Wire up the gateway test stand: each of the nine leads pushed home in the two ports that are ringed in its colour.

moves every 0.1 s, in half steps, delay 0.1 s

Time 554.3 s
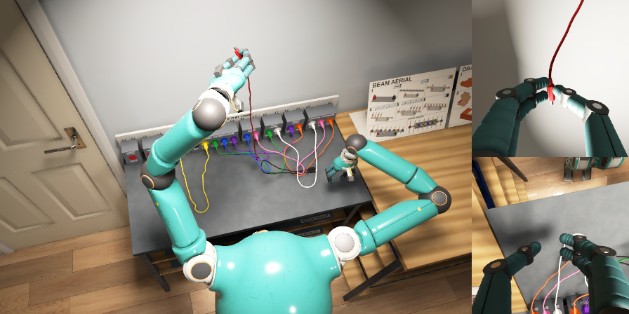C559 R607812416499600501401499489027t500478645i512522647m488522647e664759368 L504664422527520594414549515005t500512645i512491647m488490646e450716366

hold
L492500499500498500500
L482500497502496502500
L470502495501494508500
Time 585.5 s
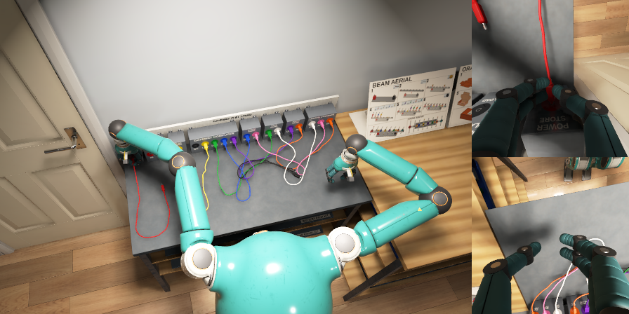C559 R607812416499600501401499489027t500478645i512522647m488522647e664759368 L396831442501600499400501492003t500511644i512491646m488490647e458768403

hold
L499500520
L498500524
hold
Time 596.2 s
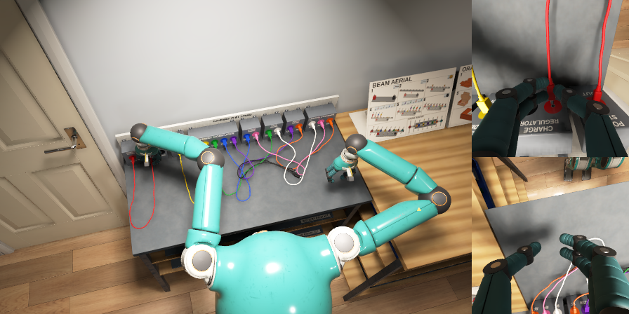C559 R607812416499600501401499489027t500478645i512522647m488522647e664760368 L416829442499600508400499491005t500513645i512490647m488491646e483762403

hold
hold
L499504504
L499508508496500499500
L498508510
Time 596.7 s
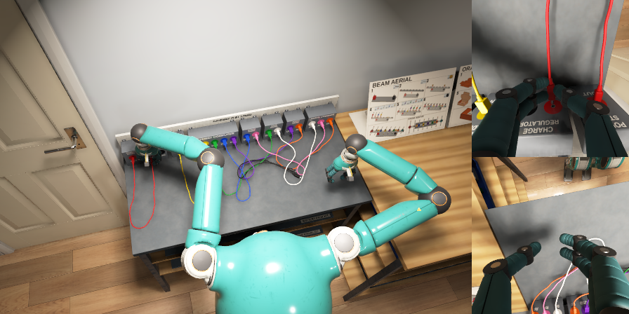C559 R607812416499600501401499489027t500478645i512522647m488522647e664760368 L416830443499600508400499491005t500513645i512490647m488491646e483763403

L496506510496500499500
L496502510
L498500510
L498500512
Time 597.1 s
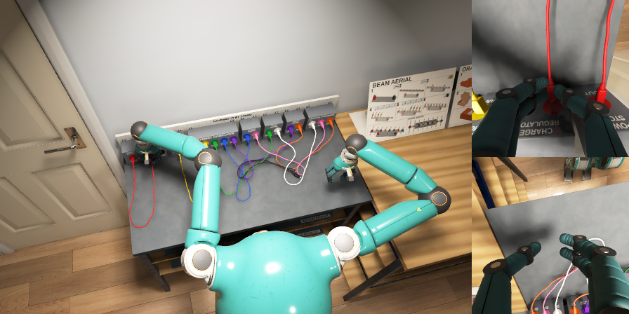C559 R607812416499600501401499489027t500478645i512522647m488522647e664760368 L416831445499600505400500491005t500513645i512490647m488491646e481765404

L496502512
L496500510
L498498512t500485493m500512495
Lt500483492i500514494m500514494
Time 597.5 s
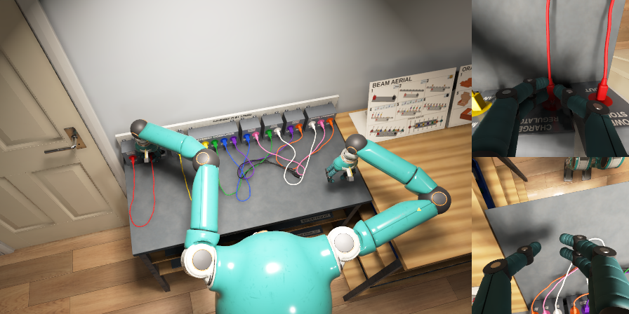C559 R607812416499600501401499489027t500478645i512522647m488522647e664760368 L415831447499600505400500491005t500513645i512490647m488490646e479766404

Lt500481491i500516493m500515493
Lt500480490i500517492m500516492
hold
L499500508t500477488i500519491m500519491
L498500514t500472483i500524487m500523488
L497500518t500471482m500524487
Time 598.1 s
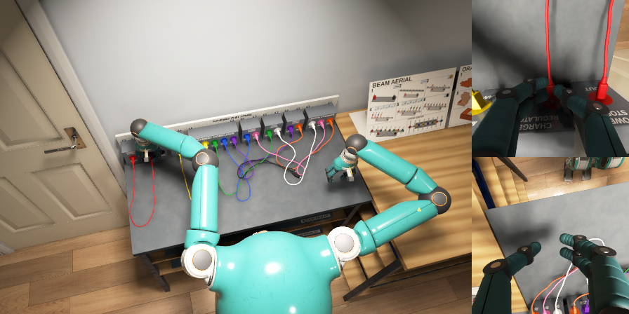C559 R607812416499600501401499489027t500478645i512522647m488522647e664760368 L415831447499600505400500491005t500512645i512490647m488491646e478766404

L497500520i500525487
L495500519
L498500516
hold
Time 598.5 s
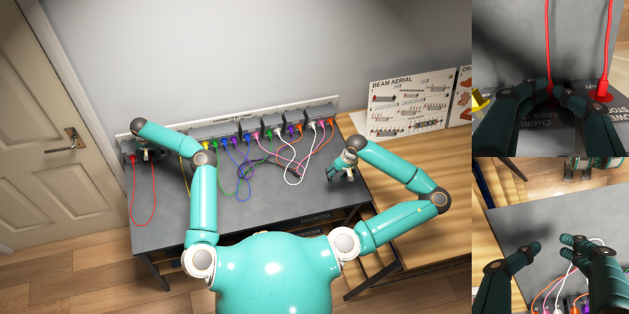C559 R607812416499600501401499489027t500478645i512522647m488522647e664760368 L415831448499600504400500490004t500511644i512490647m488490646e477767405

hold
L498500510t500472483
L499500504t500480489i500517491m500517491
L500500502t500495497i500503497m500503497
L500500502t500507501i500493500m500493500
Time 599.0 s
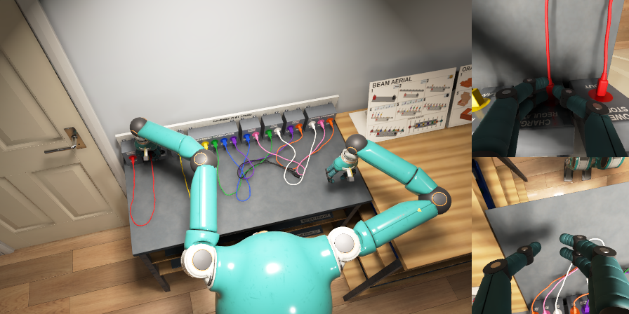C559 R607812416499600501401499489027t500478645i512522647m488522647e664760368 L415831448499600505400500491004t500511644i512490647m488490646e477767405

Lt500508501i500492500m500492500
L502498500t500509502i500492501m500492501
L503490494t500505501m500496500
L504478488t500501500i500499500
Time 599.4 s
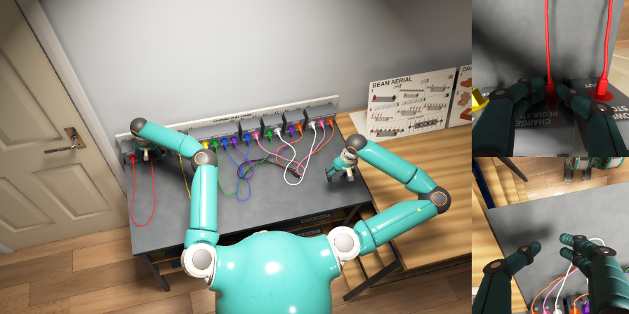C559 R607812416499600501401499489027t500478645i512522647m488522647e664760368 L415831449499600505400500491019t500519645i512482646m488483646e478766405

L509462481e513468492
L518450473
L541442470499504496500
L565448472495510491500
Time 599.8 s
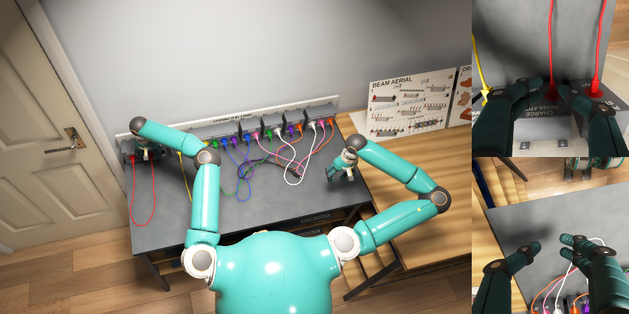C559 R607811416499600501401499489027t500478645i512522647m488522647e664759368 L417823445499600506400500491022t500520645i512481647m488481646e482760403

L588462481494514489500
L601480491494516487500e558478481
L606492498492518485500e551484482
L605498500493518483500e547488481
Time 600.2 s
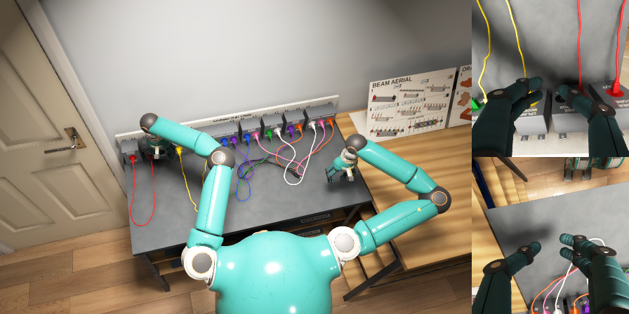C559 R607812416499600500401499489027t500478645i512522647m488522647e664760368 L435815440507600502400507500022t500520645i512481646m488481646e494754399

L605500502495520483500
L605500502495520481500
L603500502495518481500
L603500502497518481500
